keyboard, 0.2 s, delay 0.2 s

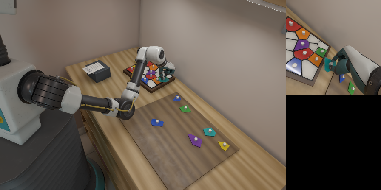R 152 676 894, -1 100 0, 77 1 64, 2, tips 15 35 125, 16 59 126, 6 44 68, -10 41 61, -21 40 55. Base. Camera 772, 3 68 73, 100 -4 0

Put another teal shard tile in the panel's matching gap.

> a2 f2 w44 e4 x2
